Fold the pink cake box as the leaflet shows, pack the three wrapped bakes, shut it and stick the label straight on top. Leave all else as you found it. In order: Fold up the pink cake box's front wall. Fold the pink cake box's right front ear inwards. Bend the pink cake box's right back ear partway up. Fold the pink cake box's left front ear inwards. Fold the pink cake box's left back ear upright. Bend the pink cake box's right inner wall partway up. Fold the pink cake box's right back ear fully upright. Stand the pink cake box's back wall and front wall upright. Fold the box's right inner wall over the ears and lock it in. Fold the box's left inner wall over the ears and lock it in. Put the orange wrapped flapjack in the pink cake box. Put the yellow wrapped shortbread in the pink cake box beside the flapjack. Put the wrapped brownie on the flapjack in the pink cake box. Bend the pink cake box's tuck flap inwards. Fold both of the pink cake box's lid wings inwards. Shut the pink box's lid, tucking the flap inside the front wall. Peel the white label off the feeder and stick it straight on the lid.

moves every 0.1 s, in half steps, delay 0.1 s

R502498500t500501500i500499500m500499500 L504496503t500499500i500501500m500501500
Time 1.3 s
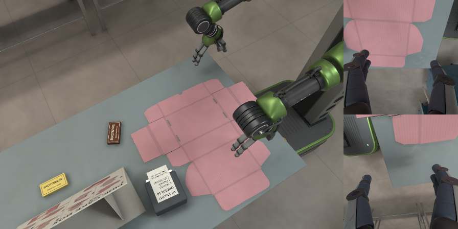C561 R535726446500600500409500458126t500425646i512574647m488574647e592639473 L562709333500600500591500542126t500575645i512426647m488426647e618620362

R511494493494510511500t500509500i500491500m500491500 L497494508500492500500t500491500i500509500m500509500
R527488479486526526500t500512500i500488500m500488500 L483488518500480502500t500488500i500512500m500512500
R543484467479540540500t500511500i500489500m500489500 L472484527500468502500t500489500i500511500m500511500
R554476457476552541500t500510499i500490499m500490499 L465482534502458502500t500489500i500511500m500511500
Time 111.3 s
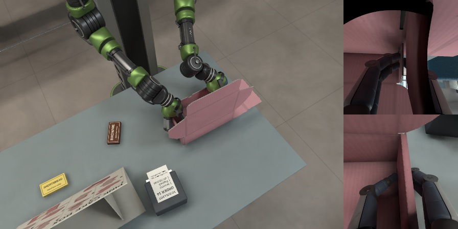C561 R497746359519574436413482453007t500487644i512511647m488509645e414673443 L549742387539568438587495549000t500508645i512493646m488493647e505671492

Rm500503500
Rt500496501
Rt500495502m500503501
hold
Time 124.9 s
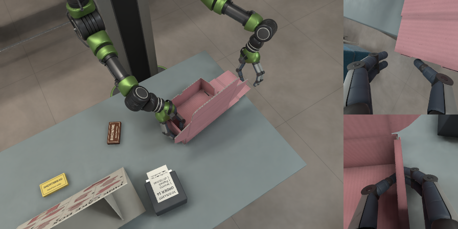C561 R497745358541575448422499437003t500490643i512510647m488510646e414672442 L579746423507580441431546555056t500537646i512464647m488464647e520671495

L495462493
L491458493497500504500
L489454490495500507500
L484452486490500511500
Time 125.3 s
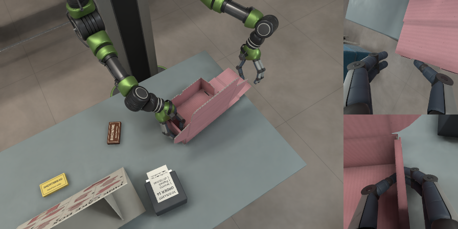C561 R497745358541575448422499437003t500490643i512510647m488510646e415672442 L578740422506580441430546555056t500537646i512464647m488464647e518671496

L480450481488500515500
L477456479488500515500
L477462477488498515500
L475474474492494513500
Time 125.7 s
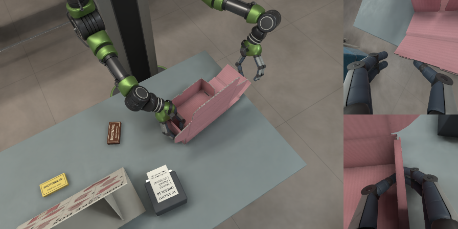C561 R497745358541575448422499437003t500490643i512510647m488510646e415672442 L575732420500577436427544552055t500536645i512464647m488464647e518671496

L473482472496486516500
L478482471495472522500t500501500
L482478469494460529500
L482476471493452535500
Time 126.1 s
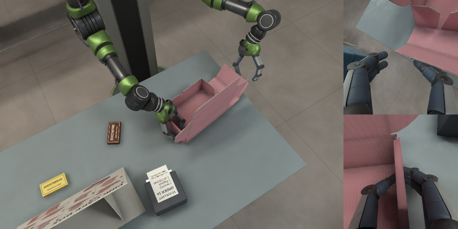C561 R497745358540575448422498438003t500490643i512510647m488510646e415672442 L571728417499575434419538544056t500537645i512464647m488464647e518671496

L479474475493450539500t500501500
L477478477492450541500
L475480476492452541500
L472486480490454541500
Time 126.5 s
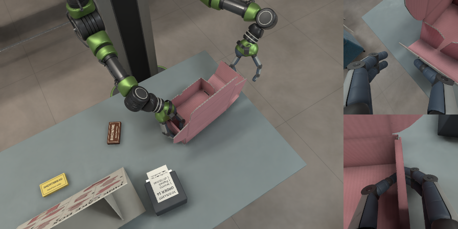C561 R497745358541575448422499437003t500490643i512510647m488510646e415672442 L568724413502572431404520519056t500538645i512464647m488464647e516672498

L470492482490456541500
L470498486490458541500
L470500486490458541500
L467502488489460541500
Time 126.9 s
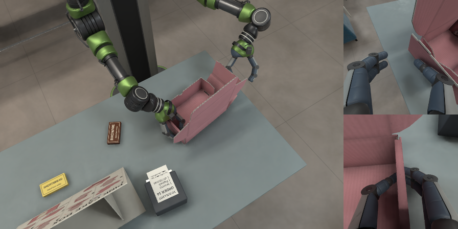C561 R497745358541575449422500437003t500490643i512510647m488510646e415672442 L564723410503570428400498494056t500537645i512464647m488464647e512672501

L466502485489460541500
L458504480488458545500
L451506475489458549500t500500501
L445510473489458553500
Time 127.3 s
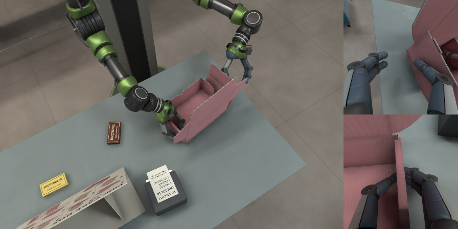C561 R497745358541575449422499437003t500490643i512510647m488510646e415672442 L558723408503566425407474473056t500537645i512464647m488464647e507673505

L441512470489458555500
L432520463486460559500t500501500
L429530458486462561500
L437536461485472549500
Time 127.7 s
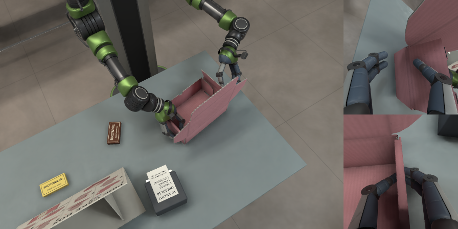C561 R497745358541575448422499437003t500490643i512510647m488510646e415672442 L548725403501562421429445456055t500536646i512464647m488464647e501673509

L450538467490484531500t500503500
L463532475501494504500
L474522480514498484500
L480514483522500471500t500502500
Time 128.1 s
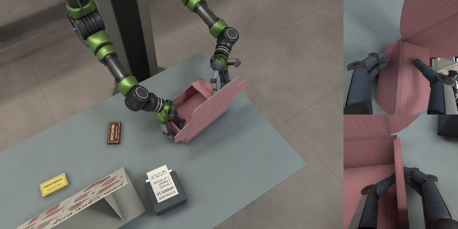C561 R497745358541575448422499438003t500490643i512510647m488510646e415672442 L541730398499559419443433452056t500537646i512464647m488464647e501672510

L484510486525500465500
L488510486525498463500
L489512489525498463500
L489514490525498463500t500499500
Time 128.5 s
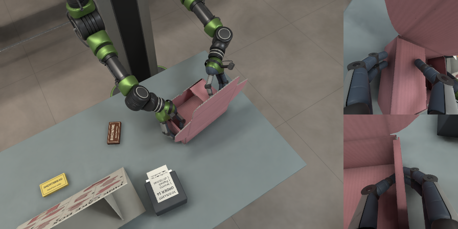C561 R497745358540575448422498438003t500490643i512510647m488510646e415672442 L538732396511568427432452444058t500539645i512464647m488464647e500672513

L489514490525498463500
L491516491523498465500
L491516491521498466500t500499500
L493518491518498468500t500499500
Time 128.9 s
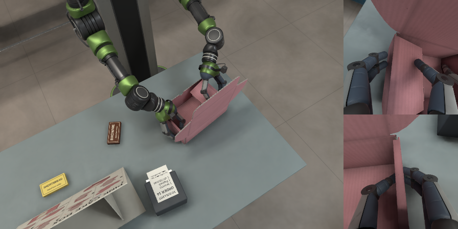C561 R497745358540575448422498438003t500490643i512510647m488510646e414672442 L537734395526573437426474439057t500538645i512464647m488464647e500672515

L493518491516500470500
L495514493511500477500t500499500
hold
hold
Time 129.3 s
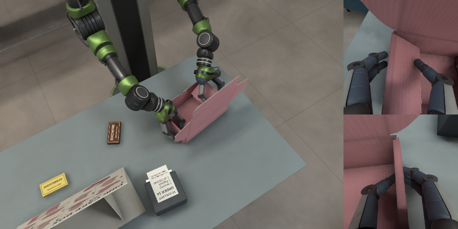C561 R497745358540575448422498438003t500490643i512510647m488510646e414672442 L536736395538573443423490437056t500537645i512464647m488464647e501672515

hold
hold
L500510498508500499500i500505500m500505500
L500518500514500500500i500512500m500512500
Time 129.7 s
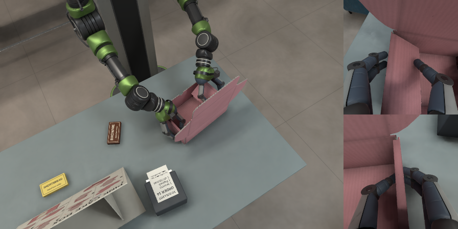C561 R497745358540575448422498438003t500490643i512510647m488510646e414672442 L536736395539573443423492437056t500537645i512464647m488464647e501672515

L502524500518500498500i500512500m500512500
L502526500520500499500t500493499i500502499m500502499
L502528498522500499500t500492499
L504528499522500499500t500488498i500503498m500503498
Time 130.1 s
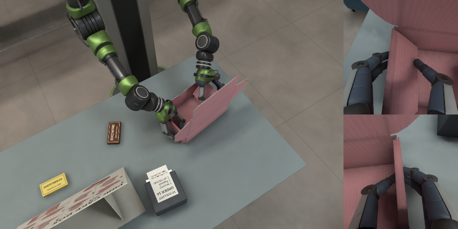C561 R497745358540575448422498438003t500490643i512510647m488510646e415672442 L537739395540577450423498436047t500535645i512471647m488470647e502672513

L506526501523500497500i500506499m500506499
L508524501521500497500t500494500i500507499m500506499
L508524501521498497500t500496500i500508499m500506499
L508522501520498499500t500495500i500508499m500506499
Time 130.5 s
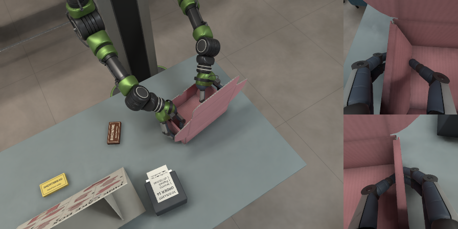C561 R497745358540575448422498438003t500490643i512510647m488510646e414673442 L538743396541582459423507436034t500526644i512474646m488475645e503673508

Lt500493499i500508499m500506499
L502510498508500499500t500492499i500507499m500506500
Lt500492498i500508498m500507499
Lt500491498i500509498
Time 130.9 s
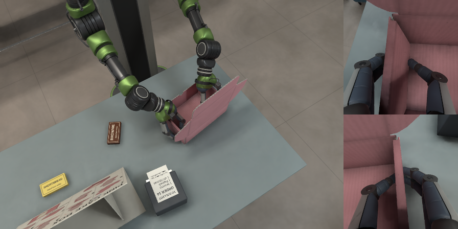C561 R497745358540575448422499438003t500490643i512510647m488510646e414672442 L539745396542584465424512437027t500523644i512478646m488479645e504673505

hold
Lt500492498
Lt500494499i500507499
L502506500t500488497i500512497m500510497
L504506501t500487496
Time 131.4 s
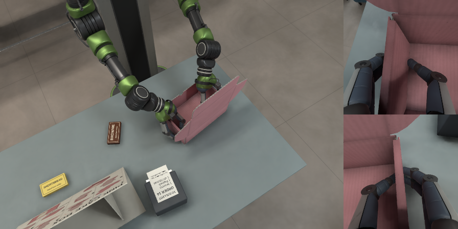C561 R497745358540575448422498438003t500490643i512510647m488510646e415672442 L539745396542584465424512437026t500522644i512479646m488480645e504673505

L506506503t500486495i500514496m500512496
L506504503t500485495i500514496m500512496
L507504505t500484495i500514496m500512496
L507504505
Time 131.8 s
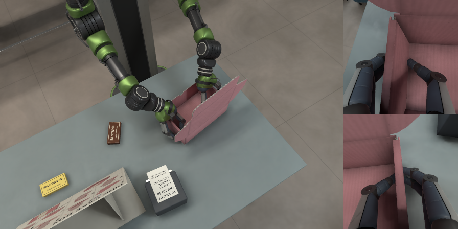C561 R497745358540575448422499438003t500490643i512510647m488510646e414672442 L539745396542584465424512437022t500521644i512481645m488483645e504673505

L507504505t500483494i500514496m500512496
L507502505t500483493i500514495m500512495
L507502505t500483493i500514495m500512495
Lt500483493i500513496m500512496
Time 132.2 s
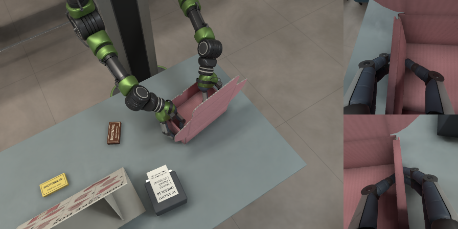C561 R497745358540575448422499438003t500490643i512510647m488510646e414673442 L540746397542584466424512437009t500514642i512487644m488489643e504673506

L504500503t500489496i500509498m500508498
Lm500508498
Lt500487495i500510497m500509497
Lt500483492i500511495m500511495
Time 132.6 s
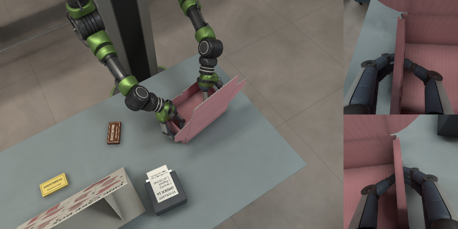C561 R497745358540575448422499438003t500489643i512510647m488510646e414673442 L541745398542584466424512437004t500512642i512491644m488492643e504673506

Lt500482492i500512495m500511495
Lt500480491i500513495m500513495
Lm500513494
hold
L502502498t500483492i500511495m500511494
L503502496494500501500t500488496i500507498m500507497
L503502494488500502500t500492497i500504499m500505498
L503502494481500504500t500495499i500502500m500503499
L505502493477500503500t500496499i500502499m500502499
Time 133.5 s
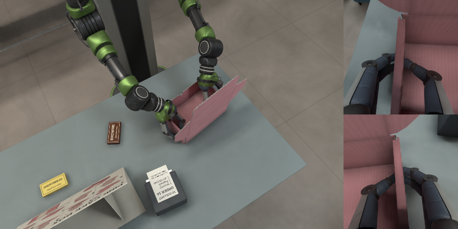C561 R497745358540575448422499438003t500490643i512510647m488510646e414672442 L541745398541584464423510436005t500512643i512490645m488492644e504673507

L505502493473500494500t500498500i500501500m500502500
L503502494472500486500t500498500i500500499m500501500
L503510496478500485500i500501500m500502500
L501518496i500501500m500503499
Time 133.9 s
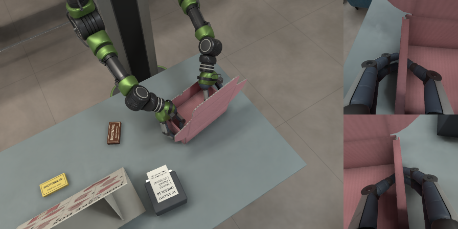C561 R497745358540575448422498438003t500490643i512510647m488510646e415672442 L541745397542578453423502436007t500513644i512489645m488490644e503673510

L500528500
L500538500t500497499i500502499m500501500
L500544500
L500550500
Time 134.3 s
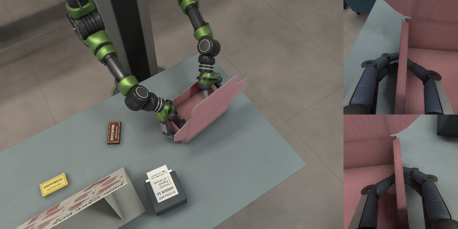C561 R497745358540575447422499438003t500490643i512510647m488510646e415672442 L542745397544575451424502435007t500513644i512489645m488490645e503672510

L500550500i500501500
hold
R505506495500500500500 L505506495502500500500m500501500
L507506495500498500500
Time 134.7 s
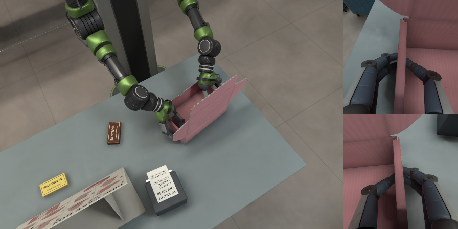C561 R496745358540575448422499438003t500490643i512510647m488510646e415672441 L542746397544575451422505438007t500513644i512489645m488489645e503672509

L505504493
Li500501500
R500506500498498498500
Rt500516492i500484493m500487494 Lt500498500
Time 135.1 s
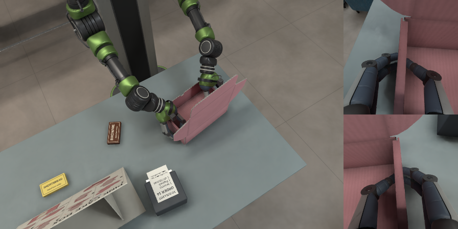C561 R497745358539576448421499438003t500489643i512509647m488510646e415673442 L542746396543577453422505437007t500513644i512489646m488490644e503673509

Rt500505498i500495498m500496498 Lt500499500i500501500
Rt500499500i500501500m500501500 Lt500501500i500499500m500500499
Rt500498500i500502500m500502500 Lt500503500i500498500m500498500
Rt500497500i500503500m500503500 Lt500504500i500496500m500497500
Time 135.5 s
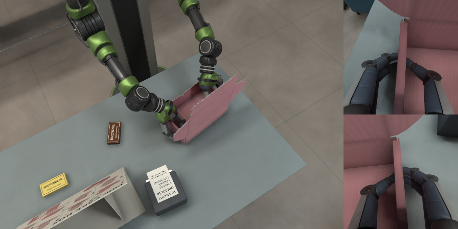C561 R497745358540576448422499438006t500488644i512511647m488511646e415673442 L542746396543577452422505437008t500514645i512489646m488490645e503673509

Rt500496500i500505500m500505500 Lt500505500i500494500m500495500
R500506500t500485501i500516499m500514500 Lt500513500i500485500m500485501
Rt500483501i500518499m500517500 Lt500513500i500485500m500484501
Rt500487501 Lt500511501i500488501m500486502
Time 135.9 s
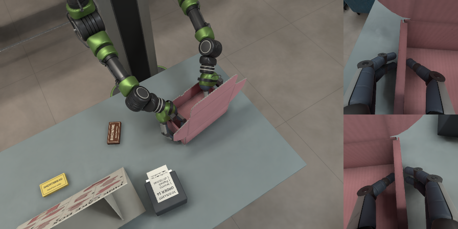C561 R497745358540576449422499438024t500479645i512520647m488519646e415672441 L542746396544576452422505437026t500523645i512479646m488481645e503673509

Rm500508501 Li500493501m500492501
Ri500503500
Rt500499500
Lt500501500
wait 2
R500502500 L500504502
R500500502 L498500502
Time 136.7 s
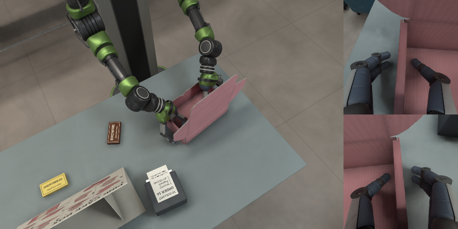C561 R497745358540576449422499438045t500469645i512531646m488530647e415672441 L542746396543576452422505437045t500532646i512470647m488470647e503673509

R497498504 L497498504
R493488509 L491488509
R476460529 L474460527
R459428551 L455428547
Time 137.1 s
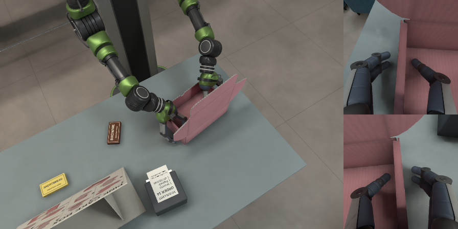C561 R497745358540576448422499438045t500469645i512531646m488530647e414673442 L542745396544576452422505437045t500532646i512470647m488470647e503673510

R446404570 L443404563
R446402572 L441402567
R461430551 L459428547
R480462526 L478462525
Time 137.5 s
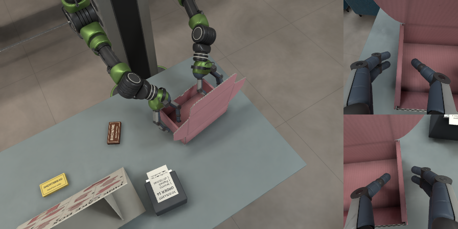C561 R490732367540575448422499438045t500469645i512531646m488530647e406672454 L535733404544575451422505437045t500532646i512470647m488470647e499671523

hold
R500498500
hold
hold
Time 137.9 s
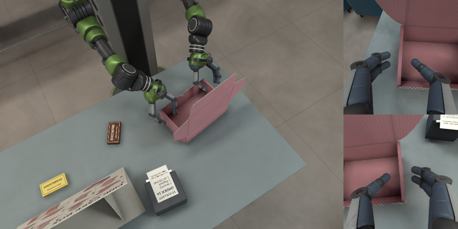C561 R488727370540575448422499438045t500469645i512531646m488530647e403672458 L532728407544575451422505437045t500532646i512470647m488470647e498670528

L498498502
hold
R496500503
hold
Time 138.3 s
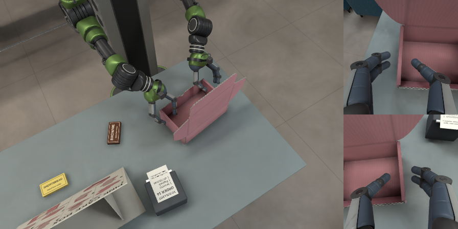C561 R488727370540575448422499438045t500469645i512531646m488530647e403671458 L532728407544575451422505437045t500532646i512470647m488470647e498670528

hold
hold
R498492500t500499500i500501500m500501499 L500496502
R494466499497496504500t500490500i500509500m500509499 L509474505502500500500
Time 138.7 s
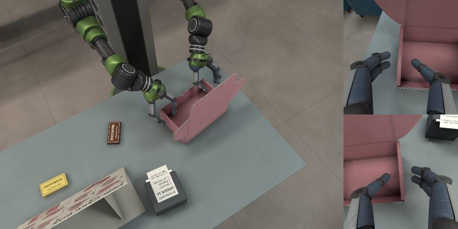C561 R487728370540575448422499438045t500469645i512531646m488530647e403671459 L532728407544575451422505437045t500532646i512470647m488470647e498670527

R491436495497492508500t500488501i500511501m500512500 L525450509502502500500
R479412489496482516500t500490500i500510500m500510500 L552438515504504499500
R470402482495474524500t500495500 L580442523506506499500
R457402476492464533500 L609454529510506499500
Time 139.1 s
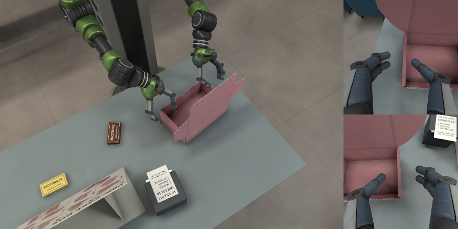C561 R485718369540577449426494433066t500458646i512541647m488541647e403671459 L537721409544576452421506438045t500532646i512470647m488470647e497670527

R447404471489458541500 L629464533510506499500
R440406466486454543500 L641468535512506500500
R436410463482456542500 L642472537512508498500
R432414463469466532500 L638472543512508498500
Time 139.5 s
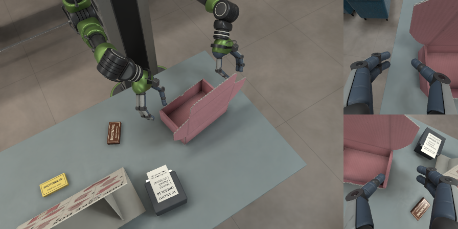C561 R477703365535581453446476419068t500457645i512542646m488542646e408672452 L557715413542579454419509442045t500532646i512470647m488470647e495671519

R428420462453476522500 L631474548512508498500
R424428464439480516500 L618478556512508498500
R422434463433478519500 L604482564512508498500
R420438461429474533500 L585488574512506500500
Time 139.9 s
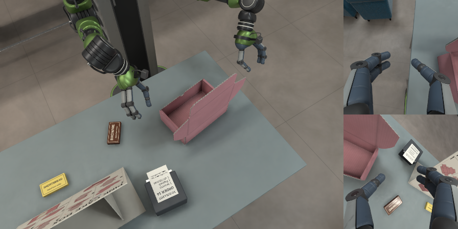C561 R466690358532572438463450422068t500457645i512542646m488542646e409672451 L578711421540581457416514447045t500532646i512470647m488470647e502673508

R417442455427468547500 L570492582512506500500
R416446450427462567500 L552498592510506499500
R412452450432458586500 L536500594510506497500
R408454447444454604500 L519502573
